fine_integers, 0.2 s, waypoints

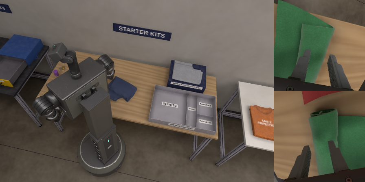R 472 -156 71, 35 21 -91, -78 -47 -41, 34. L 399 -5 72, 33 20 -92, 79 48 39, 34. Base. Camera -761 376 1681, 36 -46 -81, -74 -67 5
47209,-15560,7116,-24064,13595,-2888,3393,39857,-541,7173,14270,25286,5108,3377,0,0,0

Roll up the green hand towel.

47916,-15136,7693,-24617,13914,-2493,3393,40474,-100,7527,14452,25614,4450,3377,-7,-3,-9
